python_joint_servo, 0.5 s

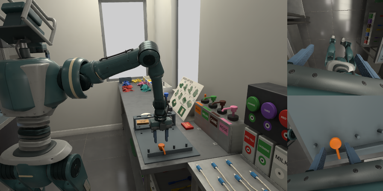R joints 17 112 -78 107 101 -29 -23, 171 -564 76, 0 0 -100, 26 -97 0, 50. L joints 142 41 -102 112 134 -97 70, 322 144 487, 0 0 -100, 0 -100 0, 110. Torso joints 476. Base. Camera -737 -567 595, 96 9 -28, 8 -100 -5
right.servo_j([0.298, 1.946, -1.356, 1.873, 1.765, -0.506, -0.396])
right.gripper.move(0.050)
left.servo_j([2.478, 0.711, -1.781, 1.951, 2.345, -1.697, 1.216])
left.gripper.move(0.110)
torso.move(0.476)
base.move(0.000, 0.000, 0.000)

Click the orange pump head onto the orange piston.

right.servo_j([0.267, 1.853, -1.365, 1.808, 1.703, -0.468, -0.348])
